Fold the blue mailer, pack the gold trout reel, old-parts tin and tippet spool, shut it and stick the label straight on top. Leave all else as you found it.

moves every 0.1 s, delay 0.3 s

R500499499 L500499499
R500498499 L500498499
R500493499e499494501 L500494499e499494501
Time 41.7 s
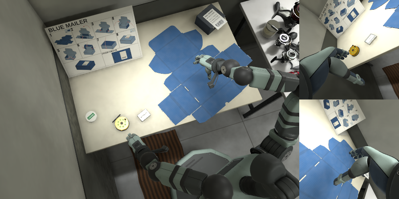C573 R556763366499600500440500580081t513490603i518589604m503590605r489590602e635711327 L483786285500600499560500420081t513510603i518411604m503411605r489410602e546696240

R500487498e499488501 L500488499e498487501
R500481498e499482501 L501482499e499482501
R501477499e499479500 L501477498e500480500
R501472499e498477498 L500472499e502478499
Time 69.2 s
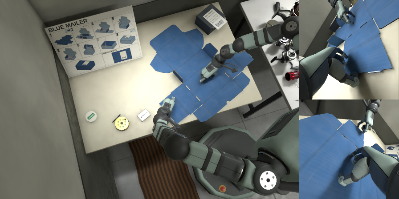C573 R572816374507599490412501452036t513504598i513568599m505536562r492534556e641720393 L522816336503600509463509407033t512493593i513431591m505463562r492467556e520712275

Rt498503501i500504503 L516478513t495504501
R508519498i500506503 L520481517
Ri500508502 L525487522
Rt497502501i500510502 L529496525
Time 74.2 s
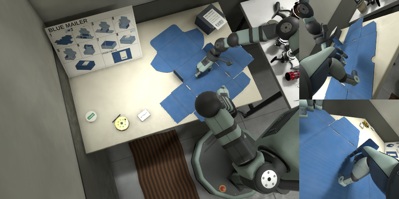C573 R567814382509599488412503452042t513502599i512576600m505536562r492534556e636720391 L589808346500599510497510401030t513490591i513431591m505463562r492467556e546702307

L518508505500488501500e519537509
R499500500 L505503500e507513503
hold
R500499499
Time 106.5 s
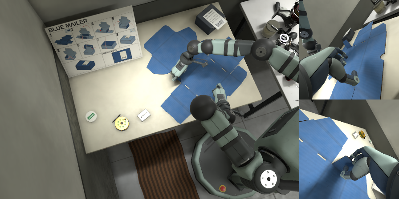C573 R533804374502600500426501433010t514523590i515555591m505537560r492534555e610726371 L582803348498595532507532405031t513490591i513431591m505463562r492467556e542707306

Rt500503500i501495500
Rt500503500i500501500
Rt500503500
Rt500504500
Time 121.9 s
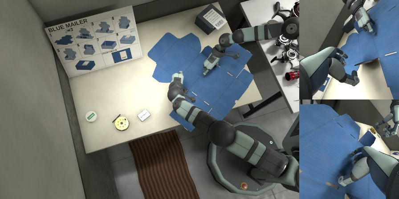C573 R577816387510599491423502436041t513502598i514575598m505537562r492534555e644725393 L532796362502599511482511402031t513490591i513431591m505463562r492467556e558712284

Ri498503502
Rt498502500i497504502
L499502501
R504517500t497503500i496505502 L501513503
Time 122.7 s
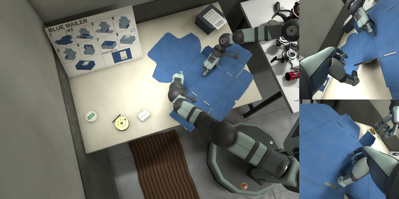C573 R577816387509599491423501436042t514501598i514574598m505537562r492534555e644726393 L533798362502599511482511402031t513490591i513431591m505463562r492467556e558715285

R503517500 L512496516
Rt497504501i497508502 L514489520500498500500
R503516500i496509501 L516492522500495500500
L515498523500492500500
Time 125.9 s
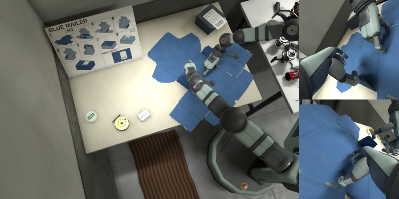C573 R577816387508599490423500436041t513502598i512576600m505537562r492534555e644726393 L548799376498599510511511401031t513490591i513431591m505463562r492467556e567711296

L539512464504500500500
Ri498511499 L540513464504500500500
L540513464505500500500
Ri498512499 L540513463505499500500e489514489
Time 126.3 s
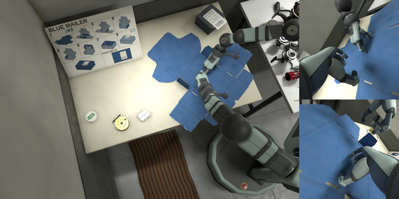C573 R577816387508599490423500436041t513502598i512576600m505537562r492534555e644726393 L563798361497599516511516402031t513490591i513431591m505463562r492467556e564699288

L539513463504499500500e488520490
L539514465504500500500e487531491
L538519467505501500500
L533523470506500500500
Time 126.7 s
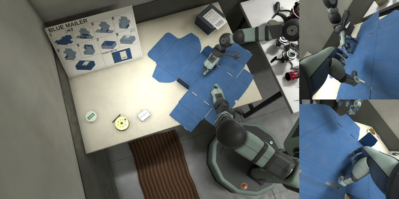C573 R577816387509599491423501436041t513503598i512577599m505537562r492534555e644726393 L581803345496597523512523404031t513490591i513431591m505463562r492467556e560701283

L518517481
Rt495499501 L504507493
Ri498511500
hold
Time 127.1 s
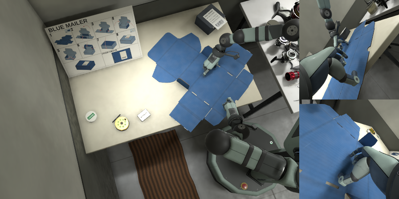C573 R577816387509599491423501436041t513503598i513577599m505537562r492534555e644726393 L596810331496595529513530405031t513490591i513431591m505463562r492467556e555721279

hold
Ri498510500
Rt495500500 L499501501
L500501502
Ri498510500
hold
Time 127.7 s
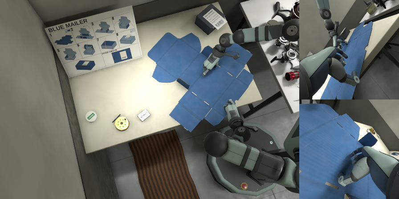C573 R577816387509599491423501436042t513502599i512577599m505537562r492534555e644726393 L596811331496595530512531406031t513490591i513431591m505463562r492467556e555726278

hold
Ri499509501 L498510500502500500500
L498519500504500501500
L497522500505500501500
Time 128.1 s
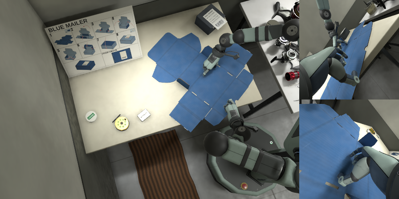C573 R577816387509599491423501436042t513502598i512577599m505537562r492534555e644726393 L597811331496595530512531406031t513490591i513431591m505463562r492467556e555726278

L496519502505500500500
L493511505503499500500
L490503508502499500500
L490498509501500500500
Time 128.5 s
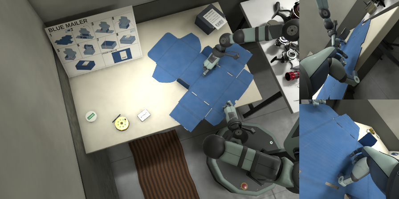C573 R577816387508599490423500436042t513502598i513577599m505537562r492534555e644726393 L596818331495593536512536407031t513490591i513431591m505463562r492467556e555736277

L491495507
L493490506
Ri499507500 L494486505
L493482507499500500500
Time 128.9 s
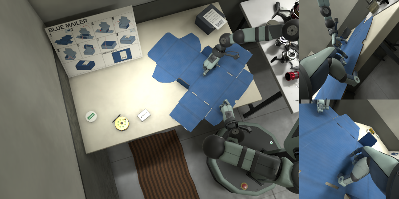C573 R577816387508599490423500436043t513502598i512578600m505537562r492534555e644726393 L593819334495592538512539409031t514491591i513431591m505463562r492467556e556737277

L492479509497500499500t498497499
R503517499i500506501 L490478512495499499500
L487479514493497498500t497496499
Ri501506501 L484482515492495498500
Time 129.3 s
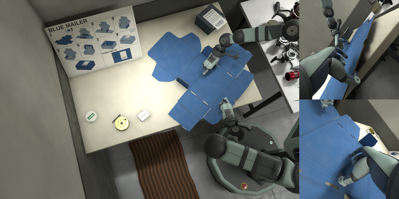C573 R576816387508599491423500436043t513502598i511578599m505537562r492534555e644726393 L591813335495593537512537408033t514493591i513431591m505463562r492467556e555730277

Ri501505501 L481485516492494498500
Rt494501501 L480488516492494499500t498497499
L478490517492493499500
Ri501504501 L477495517492493498500
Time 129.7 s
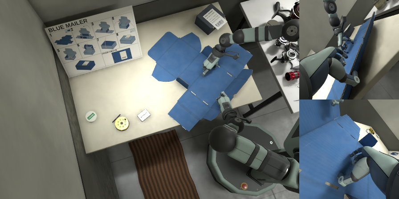C573 R576816387508599490423500437043t513502598i512578599m505537562r492534555e644726393 L586805340495596527518528406031t513491591i513431591m505463562r492467556e556711280

R504517498 L477499517493493498500
L478503516494494499500
Rt493500500i501503500 L478505515496494499500
Ri501503501 L480507514497494499500t498499499
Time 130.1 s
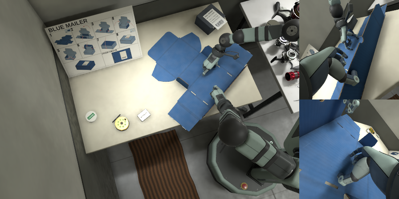C573 R576816387509599491423501437042t514502599i512578599m505537562r492534555e644726393 L578802346496599516527517405030t513489591i513431591m505463562r492467556e562699284

Ri501502501 L483508512498495500500
L489506507499497500500
L494503503
Ri502502501 Lt499500499
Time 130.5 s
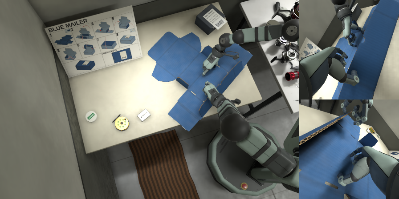C573 R576816387509599491423501437043t514502599i512578599m505537562r492534555e643726393 L571804351496599510535511407029t512489591i513431591m505463562r492467556e564699288

hold
Ri502501501 L499500500500501500500e498500497
L504494496500505500500t499501500e497494492
Ri501501502 L509487491500508500500e497487488
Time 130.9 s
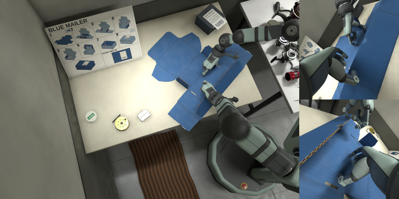C573 R576816387509599491423501437043t514502599i512578599m505537562r492534555e643726393 L569805353496599510537511408029t512489590i513431591m505463562r492467556e564701289

Ri501501502 L512485488500509500500
Rt492502500 L514486488500510500500
Ri501500502 L512486488500512500500t500500499
L508486487501513500500
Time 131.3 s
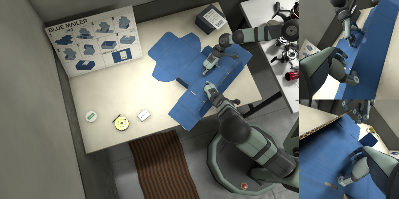C573 R576816387509599491422501437043t514501599i513577599m505537562r492534555e643726393 L572801350497599510530511405030t512490591i513431591m505463562r492467556e563698286

L501486483502515500500
L494487479503518499500t501501500
L487493471504519499500t501501500
L483500463505518498500
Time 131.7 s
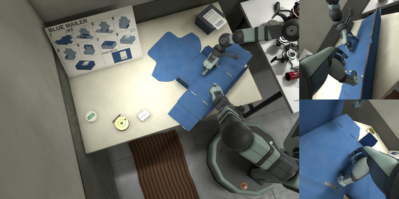C573 R576816387509599491422501437043t514501599i513577599m505537562r492534555e644726393 L576795344498599512512512401030t512490591i513431591m505463562r492467556e562692280

Rt491503500i501499502 L482504458506518498500
L482506456506519498500
L482506456505519499500
L481506456505518498500
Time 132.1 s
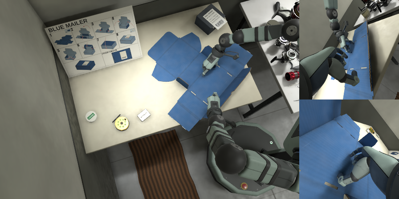C573 R576816387508599491422501437043t514501599i513577599m505537562r492534555e644726393 L571793331504598518486519403030t513490591i513431591m505463562r492467556e556692263

L481506456505518498500
Rt491504500 L483506459505517498500e498512475
L490504475503511499500e499508485
Ri501498502 L497502492
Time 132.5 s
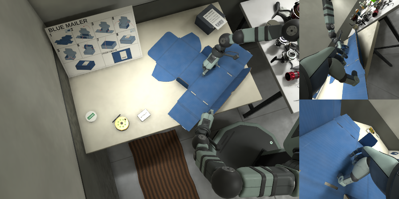C573 R576816387508599491422501437043t514501599i512577599m505537562r492534555e644726393 L563795312512596525461527412030t513490591i513431591m505463562r492467556e553697246

Ri502499502
hold
Rt491504499i502498502
Rt491504499
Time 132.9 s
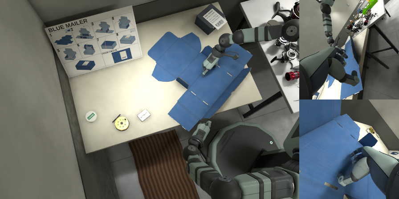C573 R576816387509599491422501437043t513501599i512577599m505537562r492534555e644726393 L559796302516595527450531419030t513490591i513431591m505463562r492467556e552700239

hold
L500500502
hold
hold
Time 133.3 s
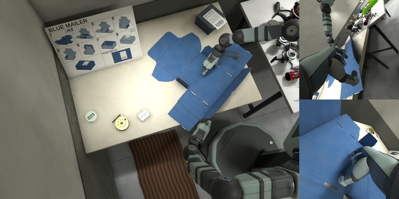C573 R576816387508599491422501437041t512503599i513577600m505537562r492534555e644726393 L559796303516595527450531419030t513490591i513431591m505463562r492467556e552700239

Rt494503499i501498501
hold
Lt504498501i500498501m500500501
Rt495502500 Lt523487504i500485504m499501513r500500505
Lt540469498i503468503m498476538r499493528
Rt496502500 Lt541453485i505461495m498431536r496458544
Rt496501500 Lt522444473i508468489m499415510r494421526
Lt497450471i507482489m500436488r495421496
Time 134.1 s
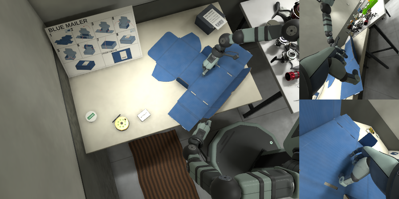C573 R576816387508599491422501437041t511503598i513577599m505537562r492534555e644726393 L560796303516595527450531419029t520487593i513426593m505464566r492467557e552700240

Lt485468481i505491492m501472485
Rt497501501i501498502 Lt490488493i503498497m501494495
Lt494500504i502506505m500521512r500504503
Lt493508511i502513511m500567510r503545518
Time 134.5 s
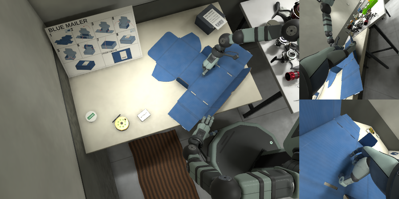C573 R576816387508599491423501437041t511503598i513577599m505537562r492534555e644726393 L560796303516595527450531419032t562428570i520384586m503383596r486396596e552700240

Lt486514514i501521516m501586476r505581499
Rt498501500 Lt480516512i501517512m501563453r505575463
Lt485511506m501524458r508541452
Lt491506502i500507503r503508467
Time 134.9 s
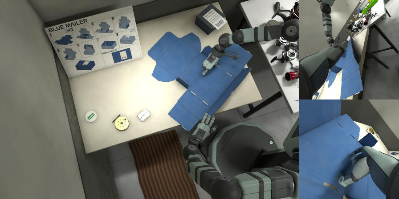C573 R576816387508599491423501437041t511502598i513576599m505537562r492534555e644726393 L559796303516595527450531419009t548418568i523387589m504405605r486394594e552700240

Rt498501501i500499502 Lm500500494r499500487
Lt499502501i500503501m500499495
L499512503501502499500t500502500r499500498
Rt499501501 L498534506503507497500t500501500r500500499
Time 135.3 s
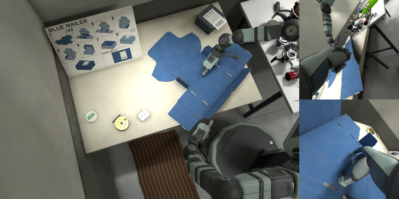C573 R576816387508599491423501436041t512502598i513576599m505537562r492534555e644726393 L560796303516595527450531419000t529432579i524405601m505467558r492469555e552700240

L500547512504508496500
R506518499 L503545519503505498500
R507518499 L502532524
Rt499501500i500500502 L495517525
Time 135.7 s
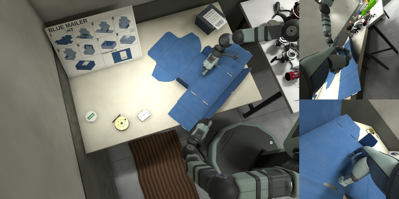C573 R576816387508599491423501436041t511503599i512576599m505537562r492534555e643726393 L559802304519594528447534422000t528434579i524408602m505466554r491468550e550707242

Rt500501500 L488504525
L484493527
Ri500500501 L485488530
R507518499 L492487533
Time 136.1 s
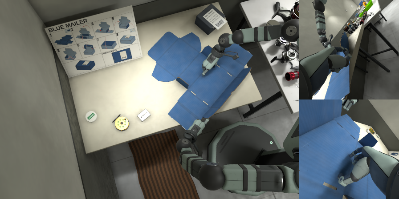C573 R575816387508599491423501436041t512502599i513576600m505537562r492534555e643726393 L559816313522593529444537426000t528434579i524408602m505466554r492468549e549723251

Ri500501501 L501490534i499499500
L510493534
L518497531
Rt501500500 L525501525i499498499
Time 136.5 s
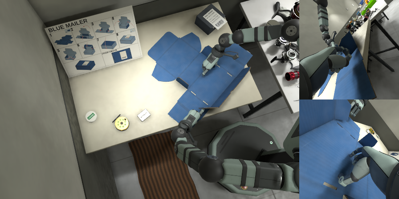C573 R576816387508599491423501436041t512503598i513576599m505537562r492534555e644726393 L554812325522593529444537426000t528434579i525409602m505466554r492468549e549724257

L529505518i499497499
L529508511
Ri499500502 L515504507
L490495507
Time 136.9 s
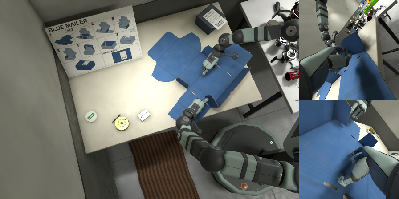C573 R576816387508599491423501436041t512503598i513576599m505537562r492534555e643726393 L561811337522593529444537425000t528434579i524409602m505466554r492468549e551723266

L469488506
L460486500i501500500
L460487488501498499500i501501500
Rt501499501 L463487473502495498500
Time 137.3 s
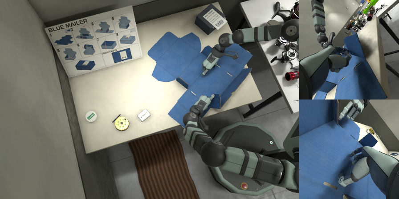C573 R576816387508599491423500436041t512503598i513577599m505537562r492534555e644726393 L567811341522593530445537425000t528434579i523407602m505466554r492468549e551723269

L467488463504493497500e494501460
L469489459504492497500
L477492467503493498500
L489496485
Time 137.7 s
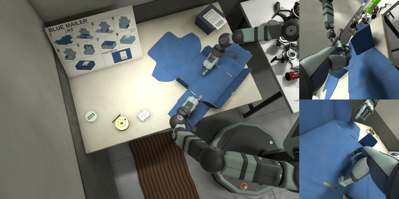C573 R576816387508599491423500436041t512503598i513576599m505537562r492534555e644726393 L550805336522592532448539424000t528434579i524407602m505466554r492468549e550723262

hold
Ri499501501
Ri499502501
hold
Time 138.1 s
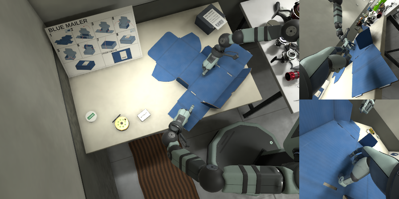C573 R576816387508599491423500436041t512502598i513576599m505537562r492534555e644726393 L540801323522590538456544422000t528434579i524407602m505466554r492468549e549723249

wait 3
Rt501499501 Lt500501502m500500501
Lt499513513i498501501m500502510r500502504
Lt494540526i496502502m499491534r500501524
Rt501500501 Lt490563523i495503502m499465547r499483546
Lt488561511i496503502m498445538r498452546
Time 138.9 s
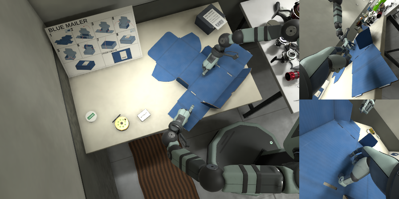C573 R576816387508599491423500436041t512502598i513576599m505537562r492534555e643726393 L540802323522590538456544422000t528435580i524407602m505466554r492468549e549723249

Lt489541499m499453517r498442527
Ri499502501 Lr499463507
Lm500491499r500483499
Rt500499501 Lt499503499r500492499
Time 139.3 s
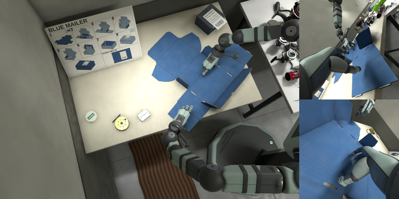C573 R576816387508599491423501436041t512503599i513576599m505537562r492534555e643726393 L540802323522590538456544422055t519491607i519410604m503437603r491453596e549723249

L500500500t500497501i499503501m500501500r500498499
L499503491502498499500t500493501i499507501m500505500r500504499
L498508479505495497500t500490501i500509501m500508500r500509500
L497511471507493496500t500489500i500510500m500510500r500510500
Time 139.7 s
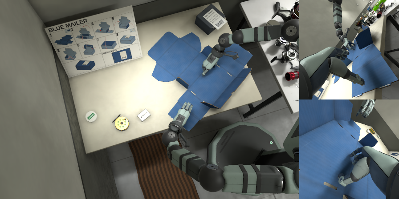C573 R576816387508599491423501436041t512503599i512576599m505537562r492534555e643726393 L540802324522590538456544422081t513510603i518411604m503411605r490413603e549723249

L497510469507493497500t500489500i500510500m500510500r500511500
Ri500502502 L498507479505495498500t500490500i500510500m500511500r500511500
Rt500499501 L500503492t500490500i500510500m500511500r500511500
Lt500495500i500506500m500511500r500505500
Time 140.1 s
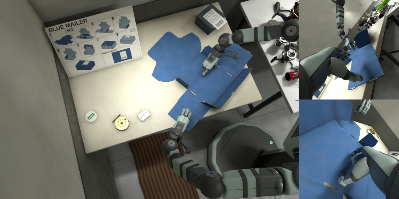C573 R576816387509599491423501436041t512503599i512576599m505537562r492534555e643726393 L540804316522587545462550422067t513500605i518421606m503419605r490421602e549727242

Rt499499500i500503501 Lt500496500i500504500m500505500r500505500
Lt500497500i500504500m500504500
Lt500497500
L500502501t500492499i500505499m500504499
